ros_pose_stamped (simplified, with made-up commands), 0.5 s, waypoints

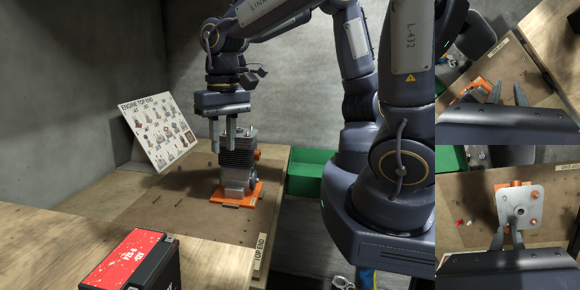R 461 -84 1053, 7 0 -100, 0 100 0, 17. L 406 189 1051, 0 0 -100, 70 71 0, 26. Base. Camera 242 742 1242, 29 -91 -31, -95 -30 -1
right_pose: {position: {x: 0.4611, y: -0.0841, z: 1.0534}, orientation: {x: -0.002, y: 0.999, z: 0.000, w: 0.034}}
right_gripper: {position: 0.0172}
left_pose: {position: {x: 0.4060, y: 0.1893, z: 1.0508}, orientation: {x: -0.380, y: -0.925, z: 0.001, w: 0.002}}
left_gripper: {position: 0.0262}
base: {forward: 0.0000, left: 0.0000, turn_left: 0.000}

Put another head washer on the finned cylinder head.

right_pose: {position: {x: 0.4608, y: -0.0839, z: 1.0406}, orientation: {x: -0.002, y: 0.999, z: 0.000, w: 0.034}}
right_gripper: {position: 0.0144}
left_pose: {position: {x: 0.4060, y: 0.1890, z: 1.0508}, orientation: {x: -0.380, y: -0.925, z: 0.001, w: 0.001}}
base: {forward: 0.0001, left: 0.0000, turn_left: 0.000}
